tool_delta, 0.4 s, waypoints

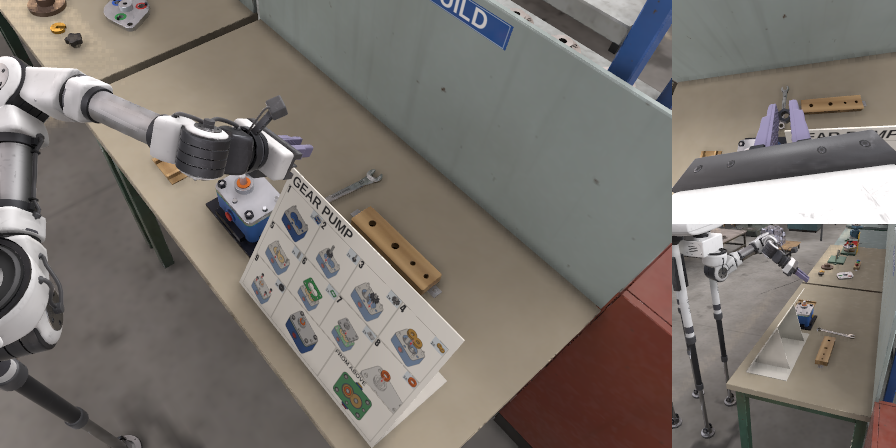R -38 678 626, 56 58 59, 73 -1 -68, 16. Base. Camera 998, 3 82 57, 100 -3 0

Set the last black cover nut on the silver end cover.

R454415517493500505494
